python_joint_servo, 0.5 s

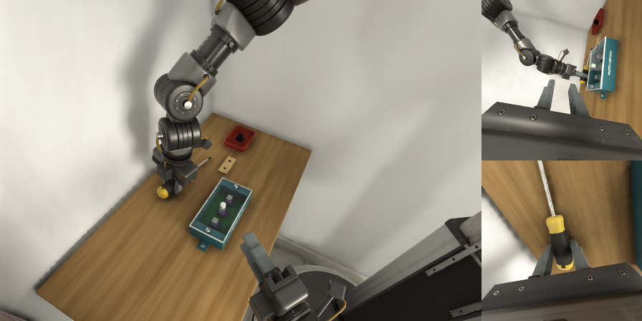R joints 49 30 -97 55 -39 -22 65, 520 -350 762, 18 -9 -98, -68 70 -19, 33. L joints 17 14 -83 69 14 28 -64, 365 -101 895, 35 -94 0, 0 0 -100, 28. Torso joints 945. Camera 450 83 1326, -17 -66 -73, -98 15 10
right.servo_j([0.853, 0.523, -1.686, 0.967, -0.682, -0.388, 1.141])
right.gripper.move(0.033)
left.servo_j([0.298, 0.246, -1.447, 1.200, 0.242, 0.491, -1.119])
left.gripper.move(0.028)
torso.move(0.945)

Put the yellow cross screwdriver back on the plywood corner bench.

right.servo_j([0.851, 0.526, -1.685, 0.970, -0.677, -0.386, 1.139])
right.gripper.move(0.046)
left.gripper.move(0.041)
